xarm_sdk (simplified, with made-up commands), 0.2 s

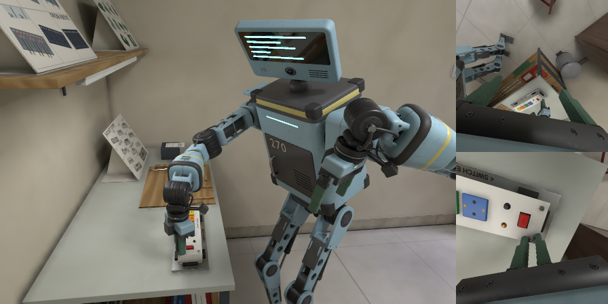R 570 37 62, -1 1 -100, -8 100 1, 14. L 341 401 362, 5 -25 -97, 98 18 0, 110. Base. Camera 881 819 715, -49 -79 -35, -85 52 2
right.set_servo_cartesian([569.6, 36.6, 61.8, 179.6, -0.4, -175.4])
right.set_gripper_position(107)
left.set_servo_cartesian([340.6, 401.2, 362.5, -179.9, 14.5, 100.7])
left.set_gripper_position(850)
base.move(0.0, 0.0, 0.0)

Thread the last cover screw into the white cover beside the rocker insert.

right.set_servo_cartesian([569.5, 36.6, 62.8, 179.6, 0.1, -153.4])
left.set_servo_cartesian([340.8, 401.1, 362.6, -179.9, 14.5, 100.7])
base.move(0.1, 0.1, 0.0)
